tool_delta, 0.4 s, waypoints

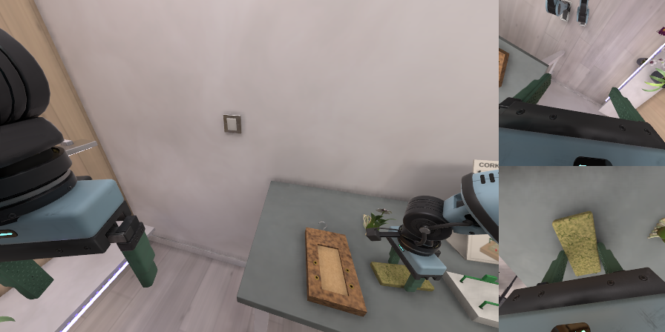R 410 472 250, 16 99 -2, 12 0 99, 57. L -180 208 104, 0 100 0, -100 0 -10, 110. Base. Head -6 29. Camera 492, 0 49 87, 100 0 0

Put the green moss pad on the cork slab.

R508500479496500482494 B500500500
